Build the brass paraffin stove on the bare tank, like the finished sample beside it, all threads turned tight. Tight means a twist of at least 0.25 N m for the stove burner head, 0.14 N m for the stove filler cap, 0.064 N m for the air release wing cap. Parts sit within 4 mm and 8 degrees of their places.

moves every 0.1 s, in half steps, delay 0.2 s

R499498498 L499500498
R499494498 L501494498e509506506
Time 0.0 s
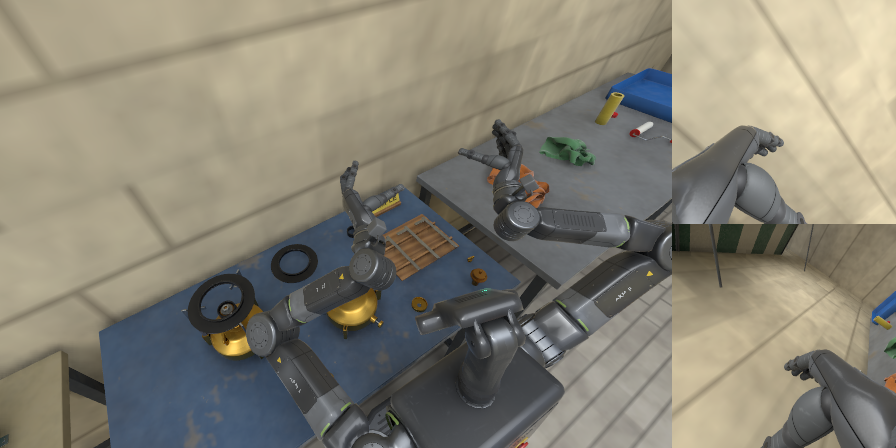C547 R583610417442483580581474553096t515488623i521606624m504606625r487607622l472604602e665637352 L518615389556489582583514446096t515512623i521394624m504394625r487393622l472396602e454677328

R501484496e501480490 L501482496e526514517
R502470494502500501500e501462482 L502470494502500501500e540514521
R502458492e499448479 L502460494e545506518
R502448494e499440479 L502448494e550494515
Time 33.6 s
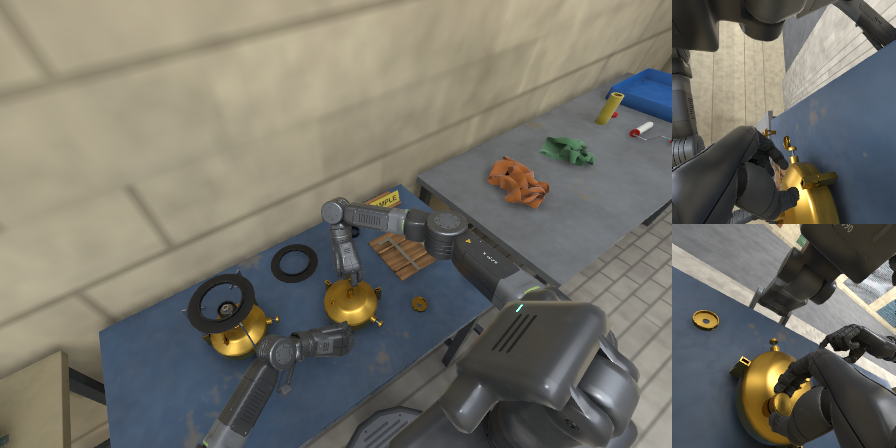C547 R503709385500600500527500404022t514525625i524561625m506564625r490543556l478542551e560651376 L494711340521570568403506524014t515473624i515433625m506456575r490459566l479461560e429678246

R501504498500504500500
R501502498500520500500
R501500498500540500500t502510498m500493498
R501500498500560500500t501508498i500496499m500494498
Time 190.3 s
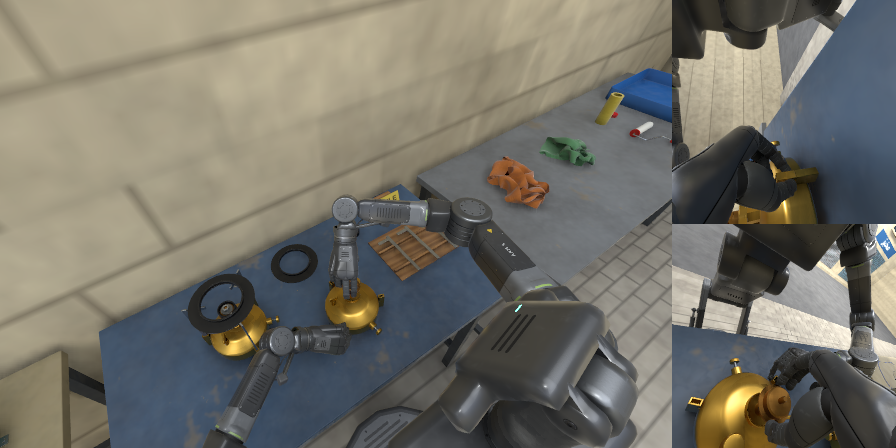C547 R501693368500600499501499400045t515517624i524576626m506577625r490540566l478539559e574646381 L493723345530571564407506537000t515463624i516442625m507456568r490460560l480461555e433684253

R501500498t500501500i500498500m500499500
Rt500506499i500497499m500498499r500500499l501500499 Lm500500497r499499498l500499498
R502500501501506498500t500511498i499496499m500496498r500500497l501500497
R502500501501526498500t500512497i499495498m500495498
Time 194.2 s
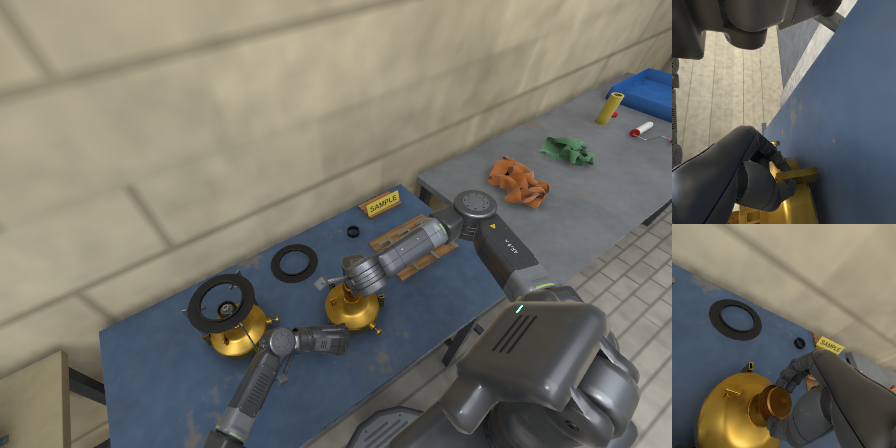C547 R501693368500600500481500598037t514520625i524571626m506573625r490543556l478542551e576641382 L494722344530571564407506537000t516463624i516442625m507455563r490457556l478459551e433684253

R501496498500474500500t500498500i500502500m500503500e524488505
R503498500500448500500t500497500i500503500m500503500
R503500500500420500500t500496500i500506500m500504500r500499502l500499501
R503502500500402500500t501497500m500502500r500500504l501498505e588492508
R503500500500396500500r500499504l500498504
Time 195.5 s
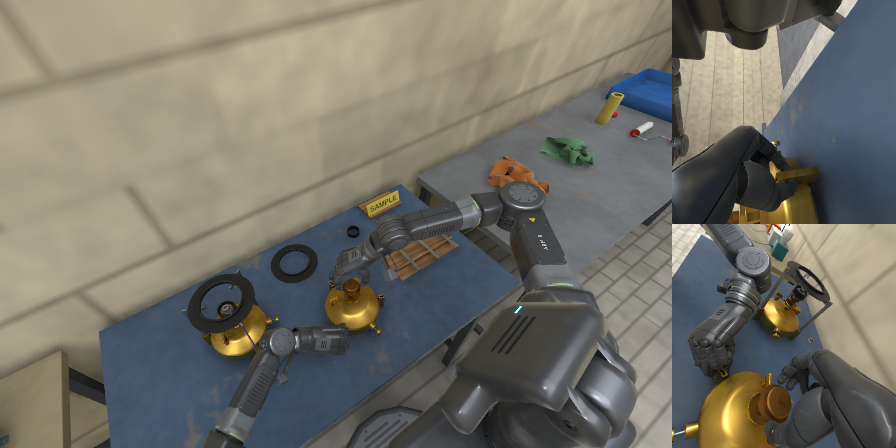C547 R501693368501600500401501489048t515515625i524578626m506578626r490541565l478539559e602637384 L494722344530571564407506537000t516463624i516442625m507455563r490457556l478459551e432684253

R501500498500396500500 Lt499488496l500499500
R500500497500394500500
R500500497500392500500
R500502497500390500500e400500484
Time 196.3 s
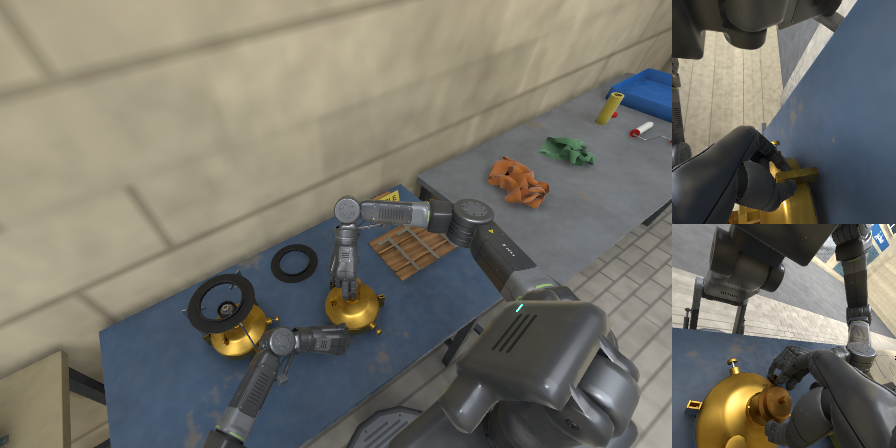C547 R501693368500600499496499400046t515516625i524577626m506577626r490540566l478539560e573647381 L493722344530571564407506537000t515463624i516442625m507455563r490457556l478458551e433684253

Rt500505500i500498500m500495500
Rt500502499i500498499m500498499
R502500501502510501500t501507498i499496499m500497498r500500498l501500498
R502500501502530501500t501511498i499494499m500495498r500500497
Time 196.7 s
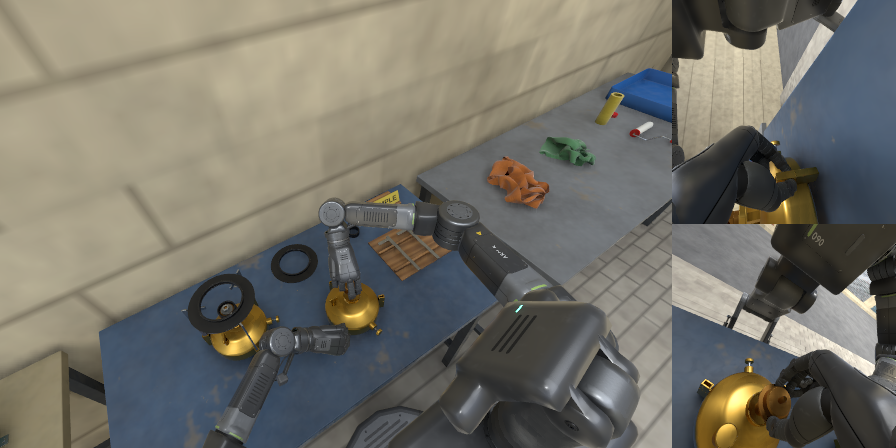C547 R501693368500600500524500403037t515520625i524571626m506573626r490540566l478539560e566646379 L493722344530570564407506537000t515463624i516442625m507455563r490457556l478458551e433684253

R502500501500552500500t501512498i499494499m500494498l501500497e549504514
R502500501500572500500m500493498r500500497
R503500500500582500500t502511498i499493499m500492498r500500497l501500497e579498519
R503500500500588500500
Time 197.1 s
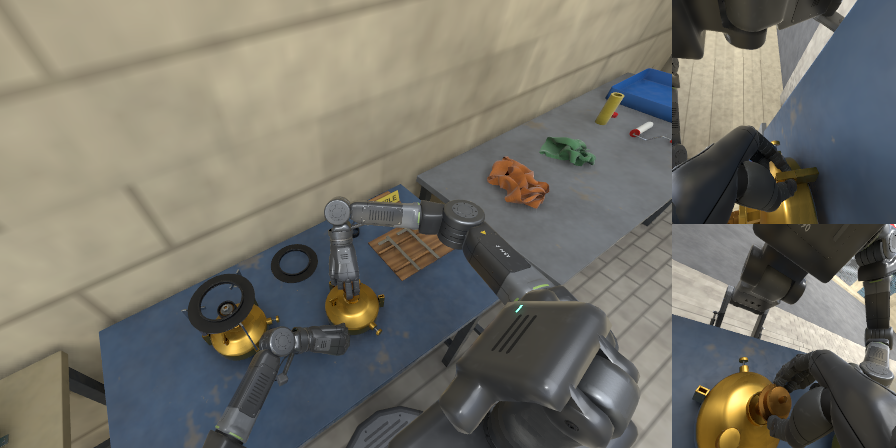C547 R501693368500600500504500400036t514522624i524571626m506574626r490540564l479539558e571646380 L493722344530570564407506537000t515463624i516442625m507455563r490457556l478458551e433684253

R503500500500588500500i499494499r500500497l500500498
R503500500502588501500l500500498
R503500500502588501500e571482504
R503500500502588501500r500501497l500501498
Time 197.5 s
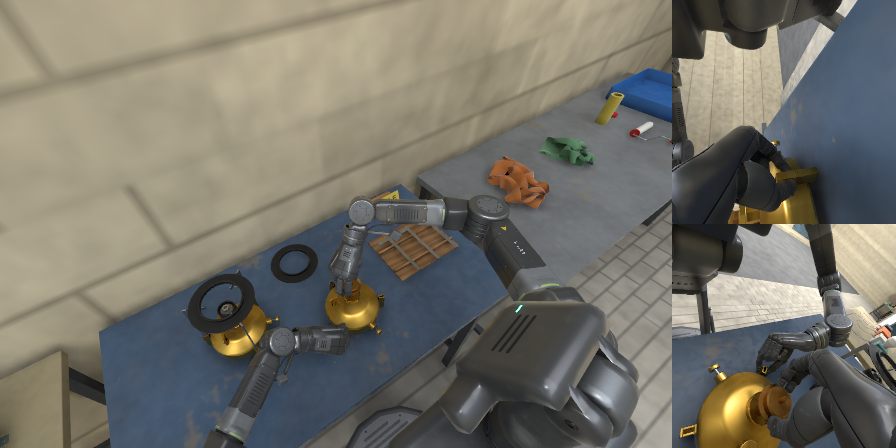C547 R501693368501600500447500415036t514521624i524570626m506573626r490540560l479539555e587646384 L493722344530571564407506537000t515463624i516442625m507455563r490457556l478458551e433684253

R503500500500586500500
R501500498500582500500
R501500498500580500500r500501499l500501499
R501500498500580500500e506502500
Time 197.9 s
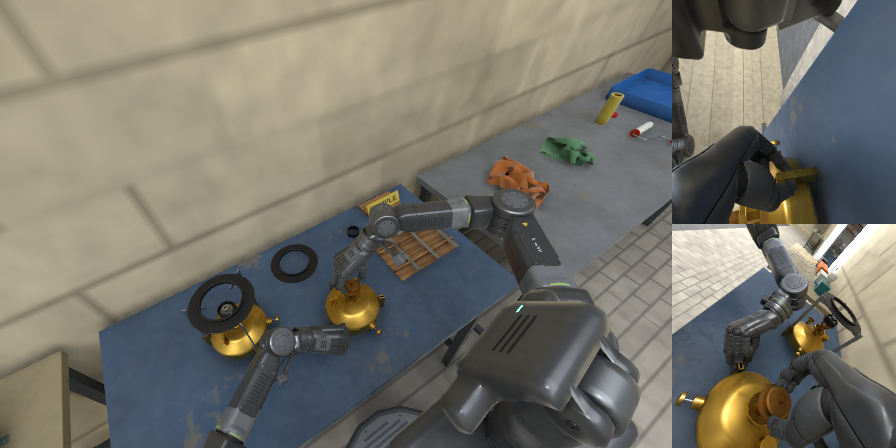C547 R501693368500600500407500462036t514521624i524570626m506573626r490541557l479540552e600642384 L494722344530571564407506537000t515463624i516442625m507455563r490457556l478458551e433684253

R501500498500584500500
R501500498500588500500t503512498m500493498r499501499l500501499
R498500499500588500500
R498500499500588500500
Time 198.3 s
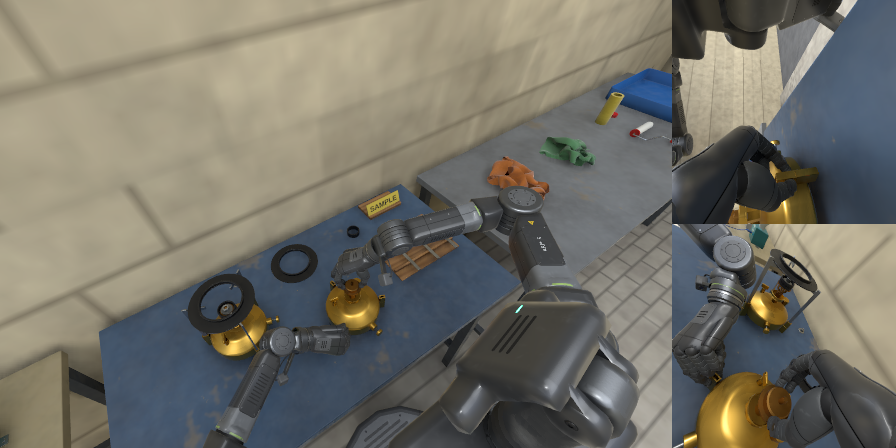C547 R502693368500600500402500519036t514521624i524570625m506573626r490542557l478541552e602641384 L494722344530571564407506537000t515463624i516442625m507455563r490457556l478458551e433684253

R498500499500588500500
R498500499498588499500e419496495
R497500497498586499500e414486491
R497500497500574497500
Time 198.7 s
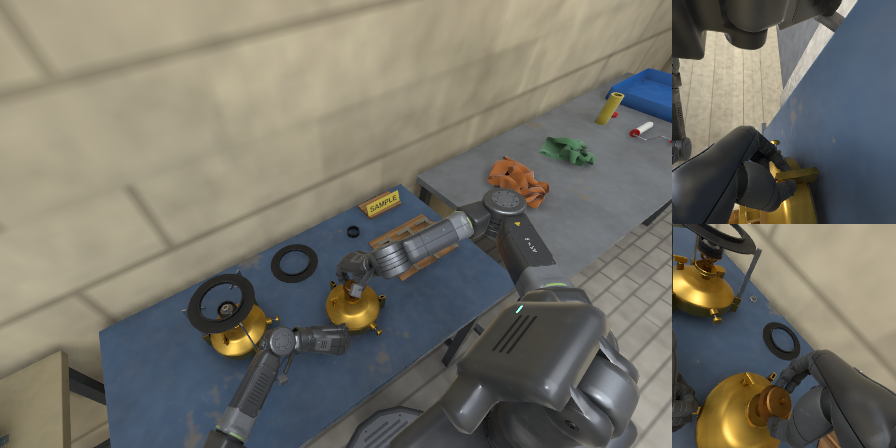C547 R502693368499600500431500573036t514521624i524570625m506572626r490542556l478542551e592642384 L494722344530571564407506537000t515463624i516442625m507455563r490457556l478458551e433684253

R500500497501556498500
R500500497501532498500t506513498r500501500
hold
Rt509513498
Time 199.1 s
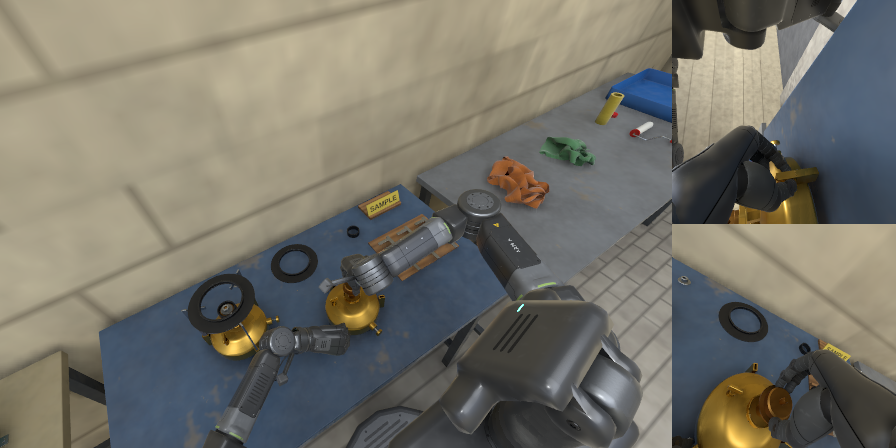C547 R501693368499600500476500597036t511521624i524570625m506573626r490542556l478542551e577641382 L493722344530570564407506537000t515463624i516443625m507455563r490457556l478458551e433683253

hold
Rt507509498i500497499m499495498
R501500498t500503500i500499500m500499500
R503498497t497499500i499500500m500501500
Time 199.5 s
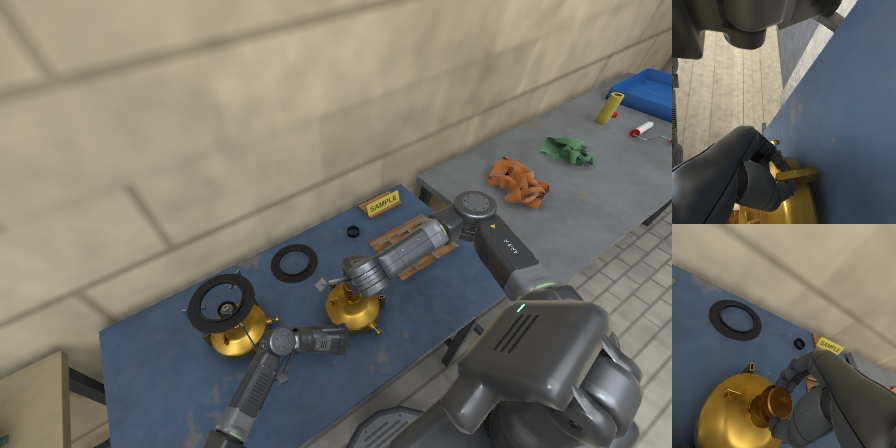C547 R502693368499600501481499598036t514521624i524570626m506573626r490543556l478542551e576641382 L493722344530570564407506537000t515464624i516443625m507455563r490457556l478458551e433683253

Rt497498500i500501500m501502500
R503498497498494499500t498498500i500501500m500502500
R501498498498474499500t499497500i500502500m500503500
R503498500498448499500t500495500i500506500m500505500r500499502l500499501e552490511
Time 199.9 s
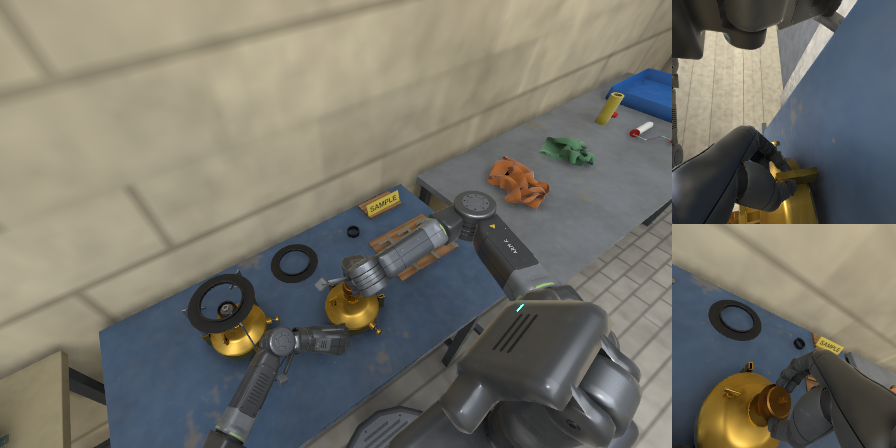C547 R502693368500600500481500598039t512520624i524572626m506574626r490543556l478542551e576641382 L493722344530570564407506537000t515463624i516442625m507455563r490457556l478458551e433683253

R503498500500422500500t502496500m500503500r500497503l500498504
R503498500500404500500t503498500r500498506l501497504e590490510
R502498501500396500500r500500504l501499505
R502498501499396502500t502500500r500500503
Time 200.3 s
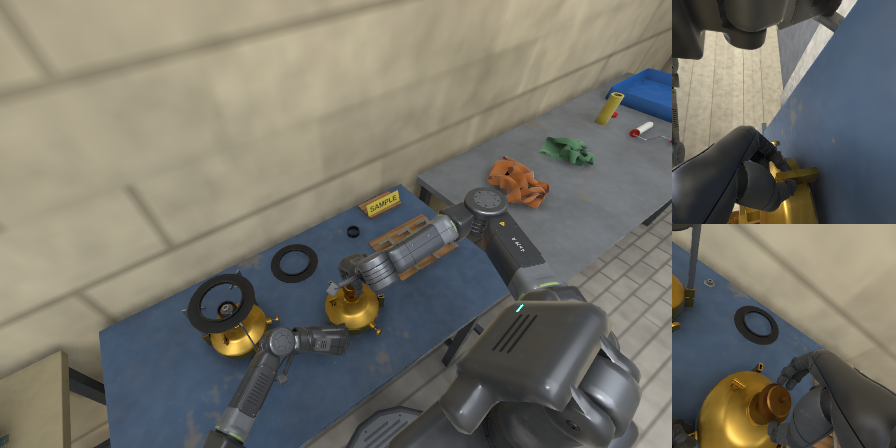C547 R502693368501600500450501586047t512516624i524577626m506579626r490542558l478541552e584640384 L493722344530570564407506537000t515463624i516442625m507455563r490457556l478458551e433683253

R502498501499404502500r500500502l501500503e558486498
R500500500499412502500r500500502l501499502
R499500502500420503500r500500502l500500502
R500502500499430502500r500500502l500500502e506502500
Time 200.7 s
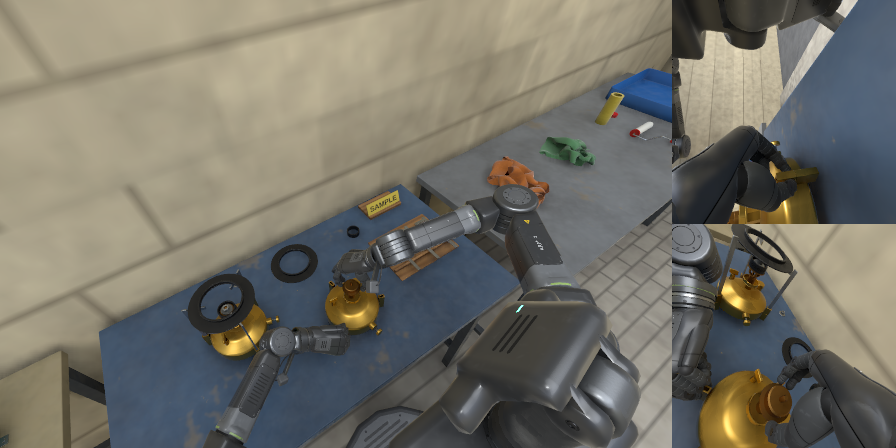C547 R502693368501600500403501524049t515515624i524579626m506579626r490541563l479539557e601638384 L494722344530571564407506537000t515463624i516442625m507455563r490457556l478458551e433684253

R500500500499452502500r500500502
R500500500499476502500
R501500498r500499501
hold
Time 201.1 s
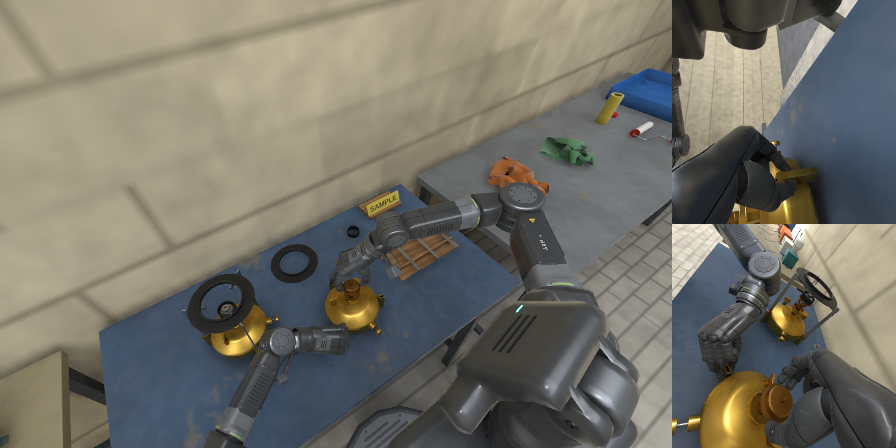C547 R502693368500600500401500484049t515515624i524579626m506579626r490541565l478539559e602638384 L493722344530571564407506537000t515463624i516442625m507455563r490457556l478458551e433684253

hold
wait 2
R500500500t500504500i500496500m500496500
R497500500t500505500i500494500m500494500
Rt500505500i500494500
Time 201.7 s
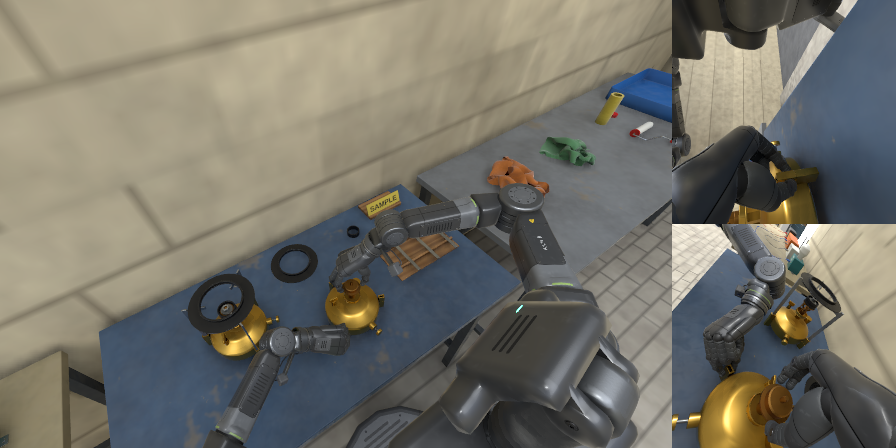C547 R502693368500600499402500481047t515516624i524578626m506578626r490540566l478539560e602639384 L494722344530571564407506537000t515463624i516442625m507455563r490457556l478458551e433684253

R500500500500502500500t500504500i500493500m500494500
R503500500500512500500t500501500m500495500
R503502500500524500500t501507499i499496499m500496499r500500499l500500499
R503504500501538498500t501515497i499494498m500493497r500500497l501500497
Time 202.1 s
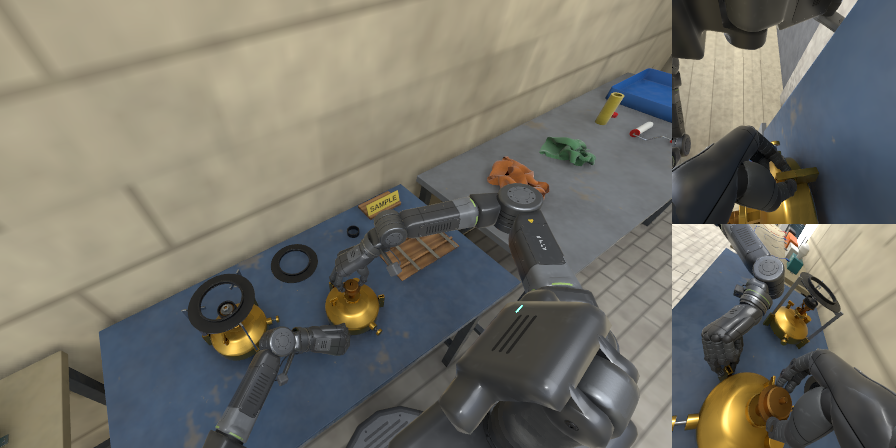C547 R501693368500600499402500483038t515519625i524571626m506573626r490540566l478539560e601639384 L493722344530571564407506537000t515463624i516442625m507455563r490457556l478458551e433684253

R503506500501548498500t502521495i499492497m500490496
R501504498500552500500i499492498r500500497l501501497
R500504500500552500500t503521495i499491498m499488496r500500497l501501497
R500504500500552500500e480494501
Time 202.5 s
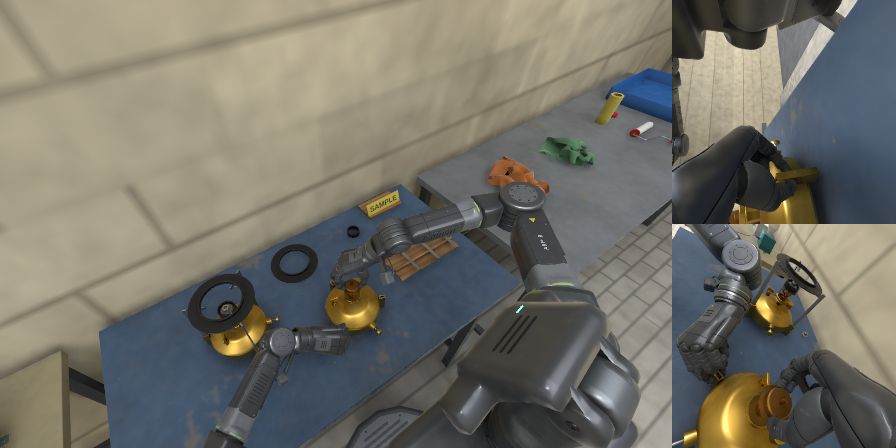C547 R501693368500600500401500511036t514520624i524569625m507572626r490540563l479539557e602637384 L494722344530570564407506537000t515463624i516443625m507455563r490457556l478458551e433684253

R500504500501552498500t505521495r500500497l500500498
R502504501501552498500r500501497l500500498
R502504501498552499500
R502504501498546499500t508522495r500501498l500501498
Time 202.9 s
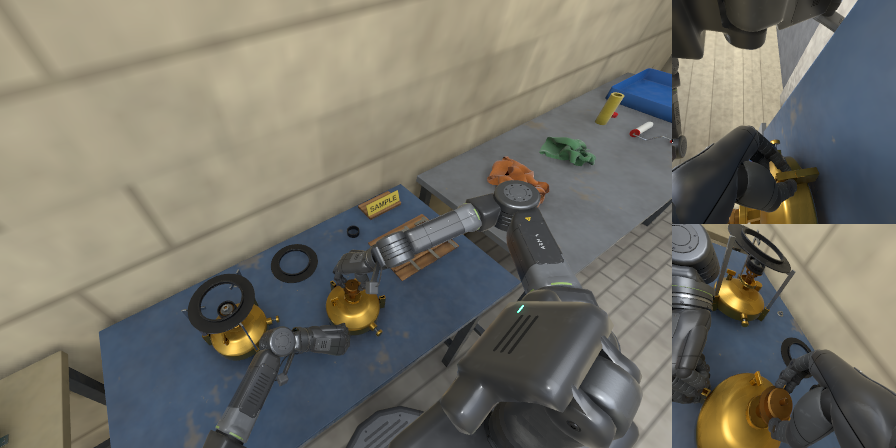C547 R501693368500600500413500549036t512520624i524568625m507572625r490540559l479540554e597637384 L493722344530570564407506537000t515464624i516443625m507455563r490457556l478458551e433684253

R500504503501536498500
R499504502501522498500
Rt512523495i498494499r500501499l500501499
hold
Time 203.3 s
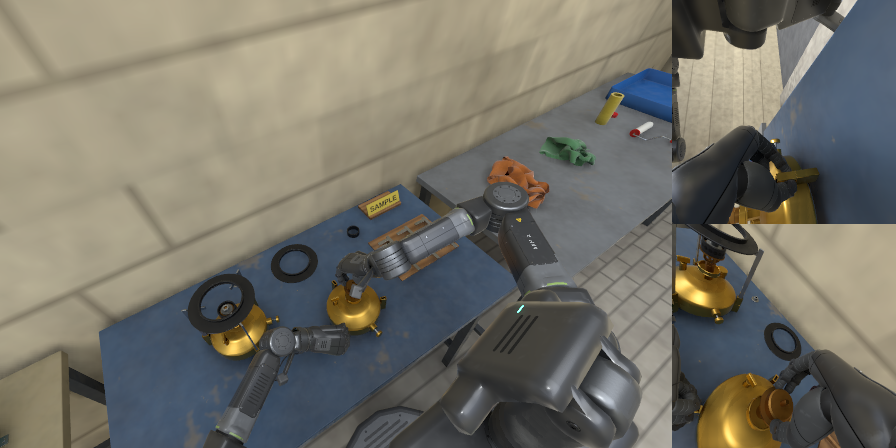C547 R502694368499600500426499568035t509519624i524567625m507572625r490541558l478541552e593637384 L493722344530570564407506537000t515464625i516443625m507455563r490457556l478458551e433684253

hold
R504500501t507512498i499497499m500495498
R508498499t499500500i501500500m501500500r500499500l500499500
R506496500t499499500i500501500m500501500
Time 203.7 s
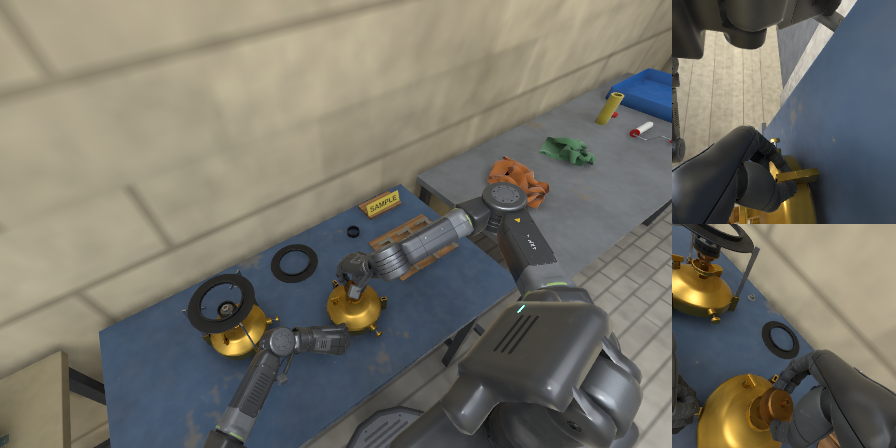C547 R502693368499600500428500569035t510519624i524567625m506571625r490542557l478542551e592637384 L493722344530570564407506537000t515464625i516443625m507455563r490457556l478458551e433684253

R503494500500500500500t499498500i500501500m500502500
R503496500500482500500t500498500i500502500
R503498500500462500500t500497500i500503500m500503500
R503500500500440500500t502496500i500508500m500505500r500500503l501499502e540494497
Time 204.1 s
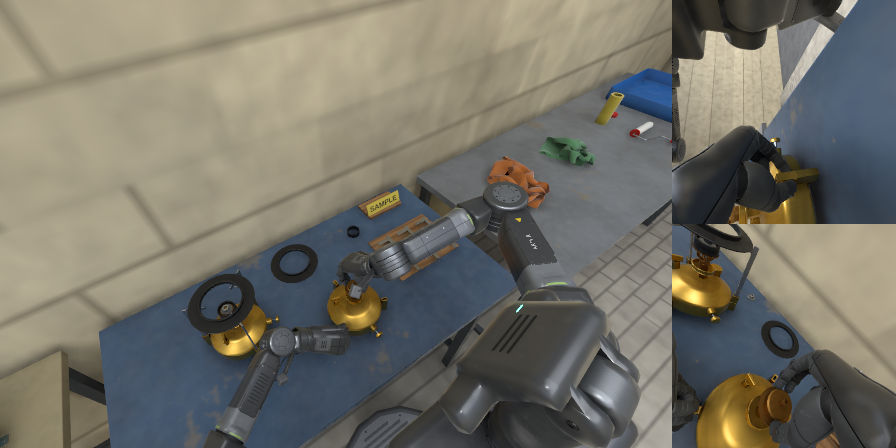C547 R502693368500600500425500566040t509517624i525569625m507574625r490541557l478541551e594637384 L494722344530571564407506537000t515464624i516443625m507455563r490457556l478458551e433684253

R501500498500428500500t504498500i499508500r500499504l501499505
R500498500500422500500t504500500r500500507
R500500500500422500500t503501500
R500500500500432500500t502501500m499500500l500500502
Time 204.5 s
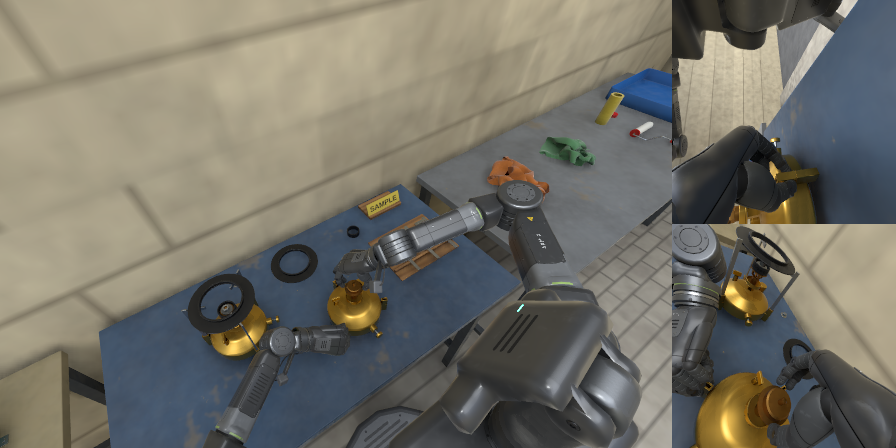C547 R503693368501600500403501524049t512514624i524577625m507578625r491540561l479540555e602636384 L494722344530571564407506537000t515464624i516443625m507455563r490457556l478458551e433684253

R500502500499446502500r500500502l500500502
R500500500499468502500r500500502
Rl500500502 Lt501487496
Rt501500500
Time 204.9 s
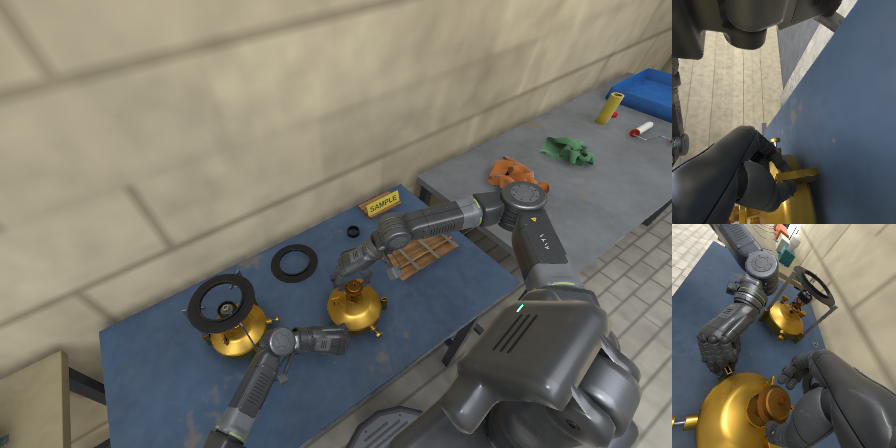C547 R502693368500600499401500485048t514515624i524578625m506578625r491540565l478540558e603637384 L493722344530571564407506537000t515464624i516443625m507455563r490457556l478458551e433684253

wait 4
R504500498t500506500i500495500m500495500
R505500497t500510500i500490500
Rt500506500i500496500m500495500
R501500498t500499500i500496500m500495500
